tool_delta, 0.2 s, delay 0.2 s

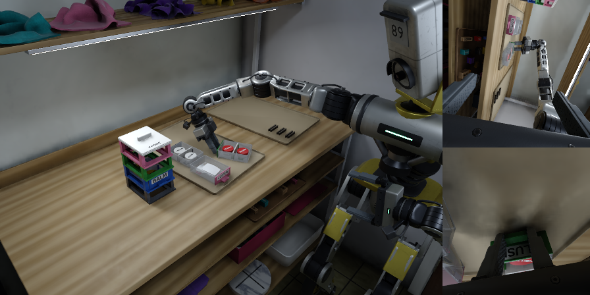R -15 717 1142, 48 87 -15, 30 0 95, 31. L 375 592 711, -69 17 71, -12 -99 12, 110. Base. Camera 738, 0 53 85, 100 -1 0

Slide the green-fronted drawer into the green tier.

R477491473496501492469 L500500500 B500500500
